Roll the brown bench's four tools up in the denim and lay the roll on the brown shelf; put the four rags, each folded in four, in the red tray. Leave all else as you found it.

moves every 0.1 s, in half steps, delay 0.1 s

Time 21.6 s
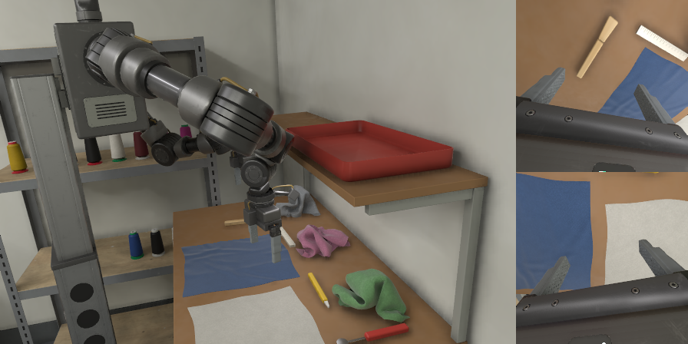C517 R495621462500600500546500411110e488526407 L480613561500600500546500411110e411577583

hold
B497500503
B488500512
B476499524
R494496500 L492496499 B465499537
B455498546
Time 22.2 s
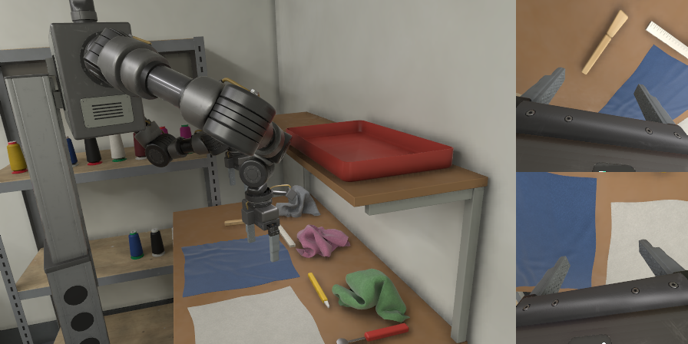C517 R492621465499600500550500413110e487526409 L473613563499600500550500413110e404577582

R494496502 L492496499 B446497554
B438497562
L498500500 B435496564
B433496567
B433496567
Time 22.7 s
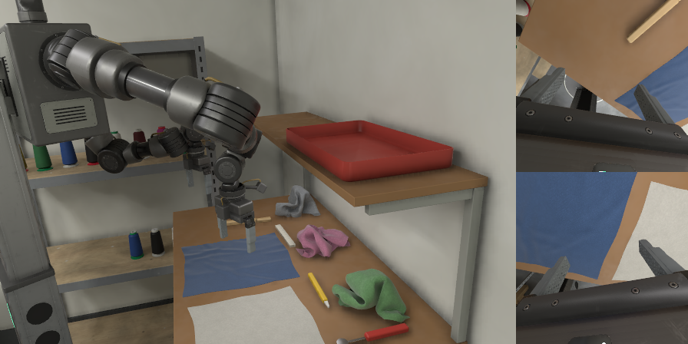C517 R474621475500600500567500426110e482527419 L434613566500600500567500426110e366577571

B437496563
B442497559
B448497551
L504500500 B459498540
B469499530
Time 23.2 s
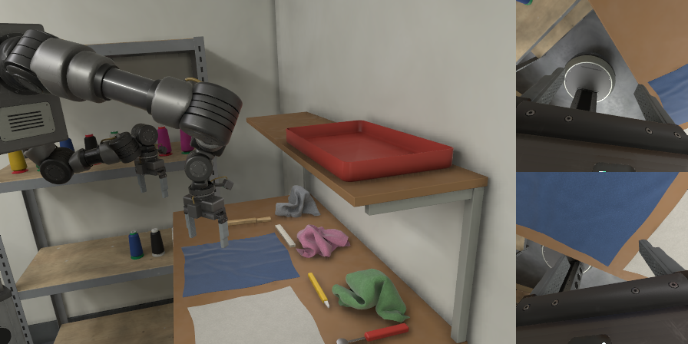C517 R455621480500600500582500442110e475527428 L395613560500600500582500442110e327577550

R504502502 B481499518
R504502502 L506502502
R504502500 B499499497
B501499487
B500499478
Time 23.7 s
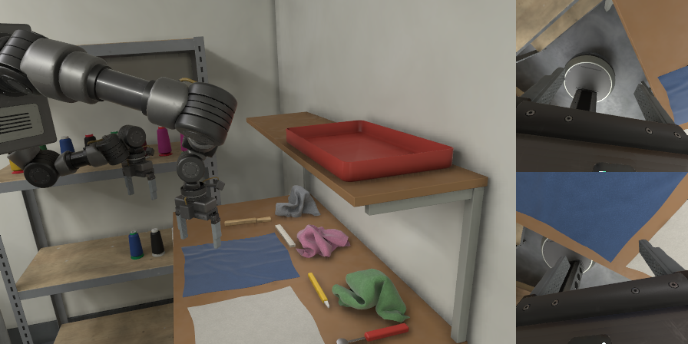C517 R451621479500600500584500445110e472526428 L389613557500600500584500445110e318577542

L500498496 B500499469
B500499460
R498500496 B500499452
B500500445
B500500437
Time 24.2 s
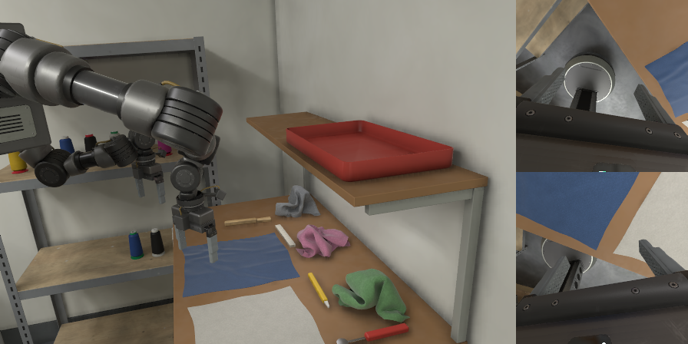C517 R451621460500600500575500434110e466526410 L401613547500600500575500434110e328577542

L500500498 B500500433
B500500428
R498498498 B500500423
B500500420
L500500500 B500499416
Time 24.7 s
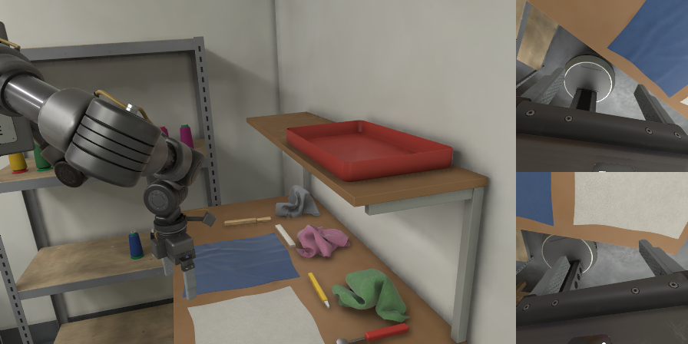C517 R445621426500600500556500417110e447526375 L419613522500600500556500417110e346577537

B499499417
B499499416
B500499417
B500499417
B499499420
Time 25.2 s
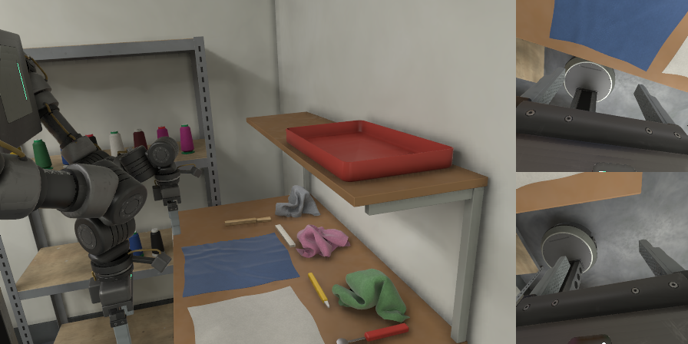C517 R427621390500600500528500404110e413526340 L432613489500600500528500404110e367577526

B499499425
B500499430
B500499436
B499499443
R502500502 B499499449
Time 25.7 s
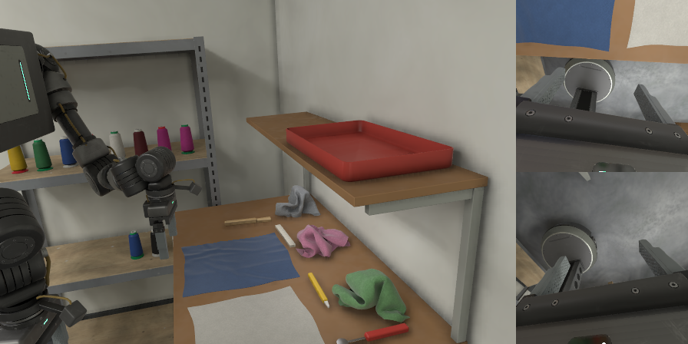C517 R404621365500600500502500400110e376526320 L434613460500600500502500400110e381577511

B499499457
L500500502 B499499465
B499499474
R502500502 L500500504 B500499483
R504498504 L502500504
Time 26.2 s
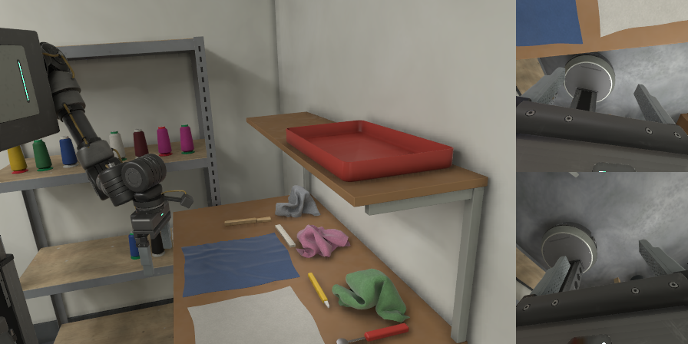C517 R389621354500600500488500401110e353526313 L432613444500600500488500401110e387577502

L502500504 B505499503
R502500502 B515499514
B529500528
R508504499 B541501544
R514502503 L512506503 B551502554
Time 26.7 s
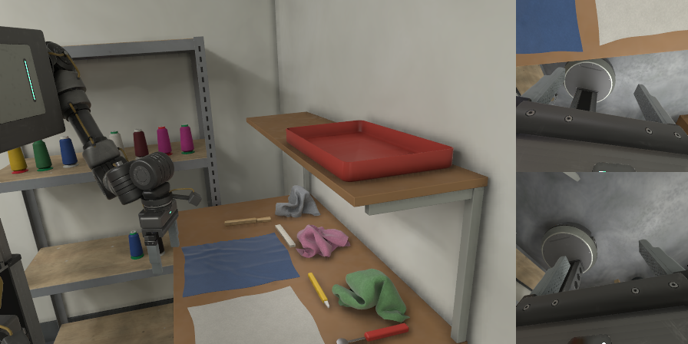C517 R395620354501600500489500401110e360526312 L437612445501600500489500401110e393577501

B559504560
B564505564
B565505561
B562505557
R498500500 B557505552
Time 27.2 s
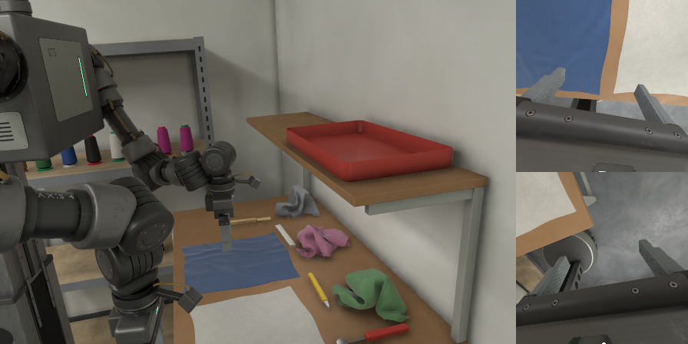C517 R452621372500600500510500400110e419527321 L474613469500600500510500400110e416577513

B550504545
R496498500 B539503533
B526503521
B513502510
R488496495 L490494493
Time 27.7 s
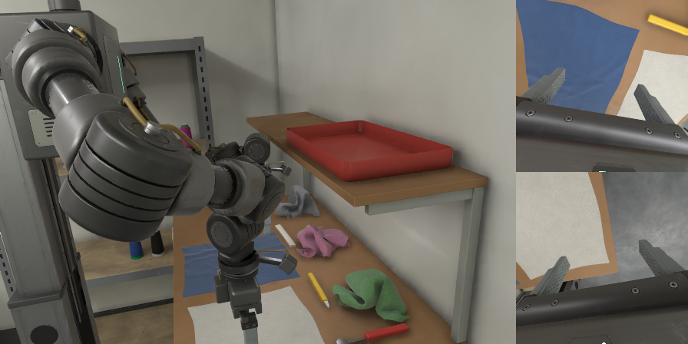C517 R486621389499600500523500403110e463527336 L494614488499600500523500403110e431577525

hold
hold
hold
hold
hold
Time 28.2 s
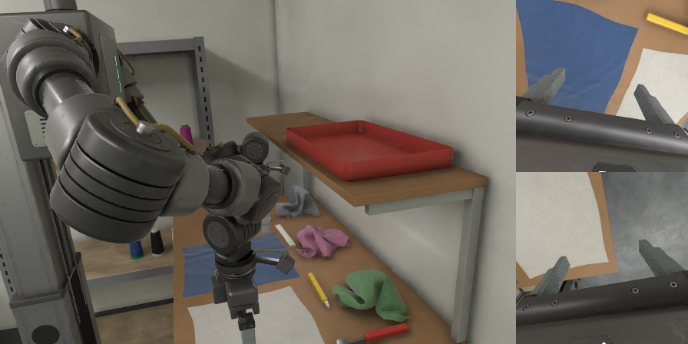C517 R484621387500600500523500403110e464526336 L493613487500600500523500403110e432577525

hold
hold
hold
hold
R502500502 B500500500
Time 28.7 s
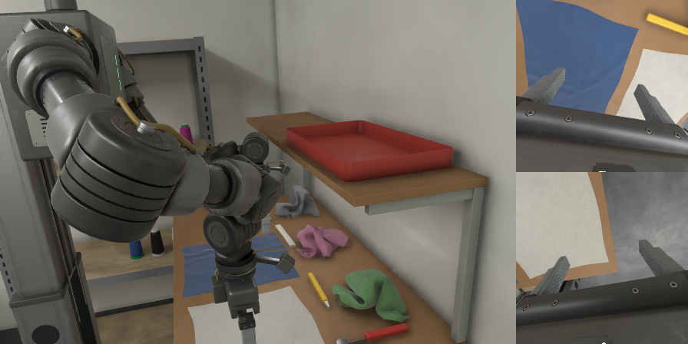C517 R484621387500600500523500403110e464526336 L493613487500600500523500403110e432577525

R504500506500498498500
R507502513502494496500
R514502523504488494500
R523504536507484490500
R530504548509480487500
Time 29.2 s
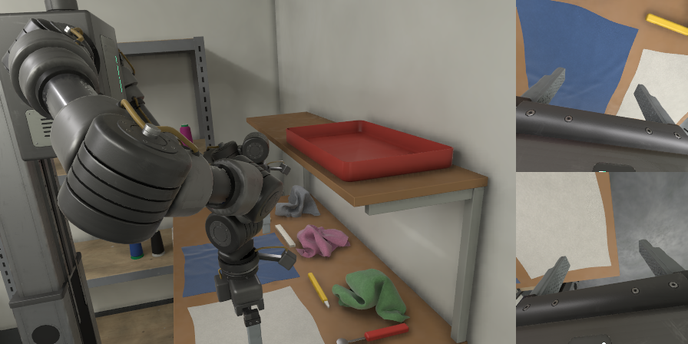C517 R486621391503600502529501404110e464527337 L493613487500600500523500403110e432577525

R536504559511476485500e503526514
R541502569512472481500
R544500578512468477500
R550496586510466473500e508536527
R553492590510466471500e504542528
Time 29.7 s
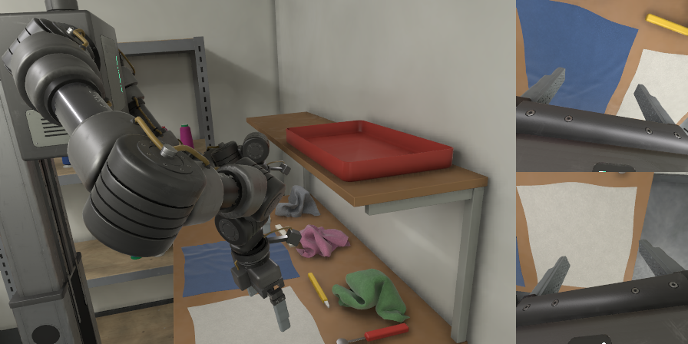C517 R497622408518597514552503414110e467534341 L493613487500600500523500403110e432577525

R557488597509466467500e502546530
R557482597507466464500e502548532
R557476597505468462500e497552536
R557470593501470460500e493554538
R556466587499474460500e489554541
